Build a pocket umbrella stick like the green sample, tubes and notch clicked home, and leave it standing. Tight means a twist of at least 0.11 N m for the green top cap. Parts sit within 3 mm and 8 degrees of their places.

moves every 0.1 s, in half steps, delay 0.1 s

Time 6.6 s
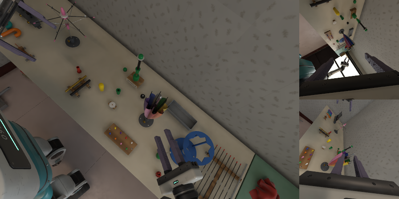C564 R542642279485530594564430533036e510626154 L432631352588535468546457578128e329659341

R528554520508556526500
R525554517512554526500
R527554511517554525500
R527554504522556526500
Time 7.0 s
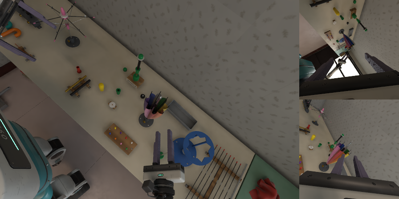C564 R547654283519522596583444496036e507623150 L432631352588535468546457578128e329659341

R523552502526556528500
R519552492527558530500
R517548482524558529500
R515542464511558531500
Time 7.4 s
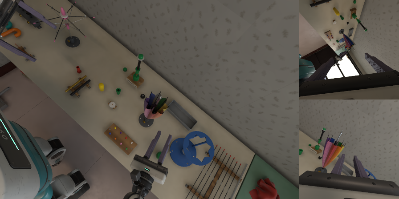C564 R551664282551513585583465456036e500644151 L432631352588535468546457578128e329659341

R512536449496558534500
R510534438484556537500
R507538435473550542500
R508546444469542547500
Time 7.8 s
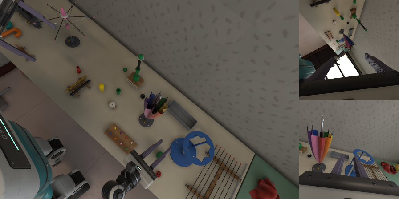C564 R553672271576533556564482425036e495658157 L432631352588535468546457578128e329659341

R510554457470534553500
R513560477482522553500
R516560494496512548500
R512546504502506535500
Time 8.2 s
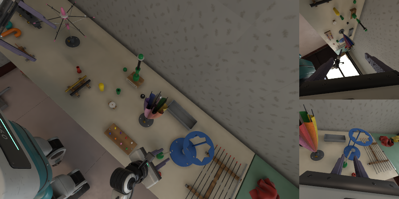C564 R555684264565569532552490415036e503663170 L432631352588535468546457578128e329659341

R507526507504502521500
R505514504504502509500
R504506502
R501502502500500500500
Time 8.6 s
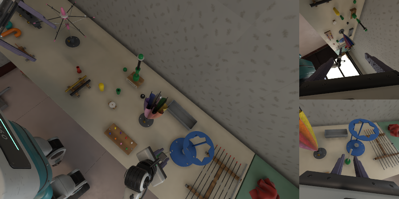C564 R557690265555577533551500414036e504664173 L432631352588535468546457578128e329659341

hold
hold
R506508501
R511518505
R514526507
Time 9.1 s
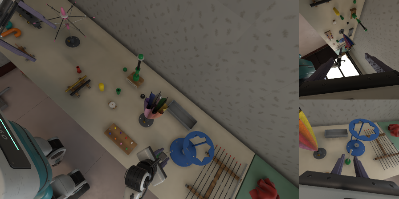C564 R557691265555576533551500414036e504665174 L432631352588535468546457578128e329659341

R517526508
R514522507
R512516507
hold
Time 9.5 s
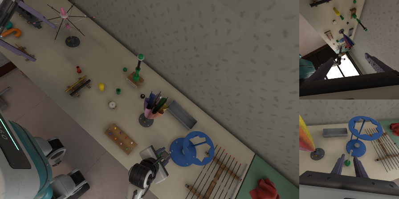C564 R560696267555577533551500414036e503666175 L432631352588535468546457578128e329659341

hold
hold
R500500500500500500464
hold
hold
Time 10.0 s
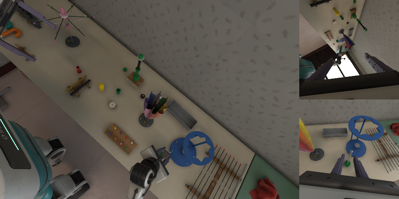C564 R561697267555576533551500414036e503666176 L432631352588535468546457578128e329659341

hold
hold
hold
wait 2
R500488500
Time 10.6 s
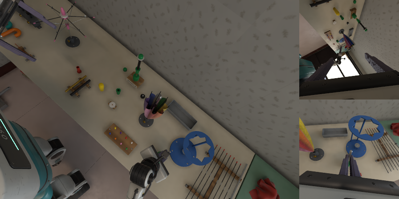C564 R561697267555577533551500414007e503666176 L432631352588535468546457578128e329659341

R501476502
R501468502501498502500
R497464502501496502500
R481464515503492505500
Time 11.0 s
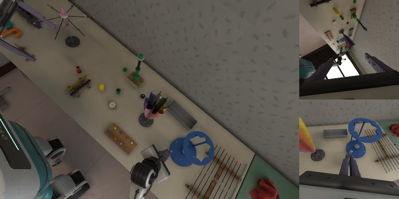C564 R561693267555577533552500414007e505665176 L432631352588535468546457578128e329659341

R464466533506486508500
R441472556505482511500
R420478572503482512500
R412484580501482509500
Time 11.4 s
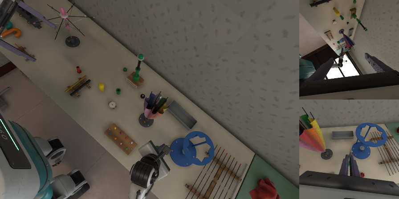C564 R553686274546579541560506420007e507665181 L432631352588535468546457578128e329659341

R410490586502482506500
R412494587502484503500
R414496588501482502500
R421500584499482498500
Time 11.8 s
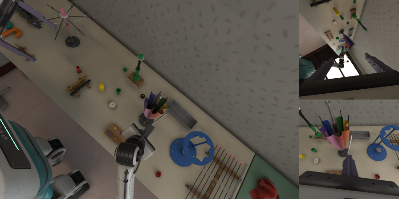C564 R534683293537580546569510428000e509669198 L432631352588535468546457578128e329659341

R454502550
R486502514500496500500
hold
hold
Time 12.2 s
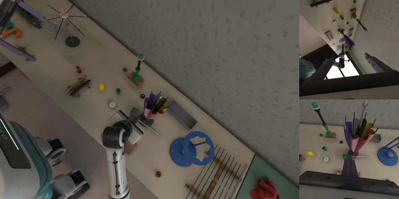C564 R523683304534581549575508434000e508671209 L432631352588535468546457578128e329659341

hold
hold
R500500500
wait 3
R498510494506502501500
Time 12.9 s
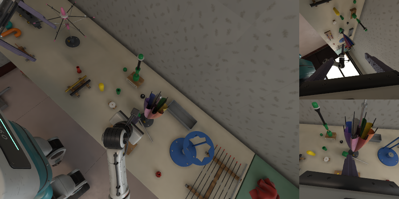C564 R523683304533581549575509434000e508671209 L432631352588535468546457578128e329659341

R500520486511504502500
R502538470520508508500
R501554454527512516530
R501568437532514529500
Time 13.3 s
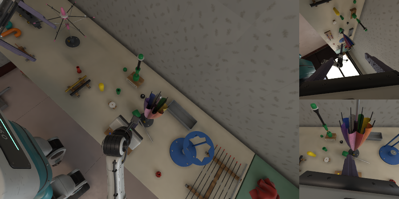C564 R523688301533577554572517433000e504674199 L432631352588535468546457578128e329659341

R505572427533514543500
R510564431526516554500
R516552444519516562500
R521540460511518567500
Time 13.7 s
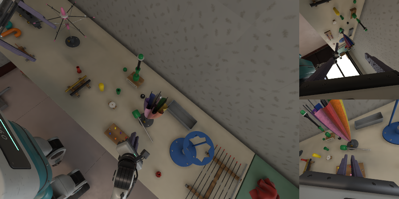C564 R524703286517571568553552433025e492671170 L432631352588535468546457578128e329659341

R521530474501520571500
R521522488494522571500
R522518500488526568500
R521516510483530564500
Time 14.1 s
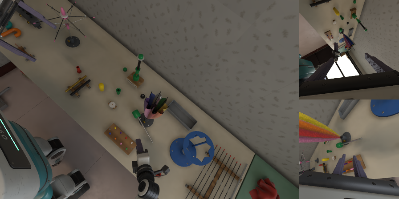C564 R529710279490571570509571430030e495669169 L432631352588535468546457578128e329659341

R522514522478534560500
R523516531472540555500
R524518539468544550500
R525518546466546547500
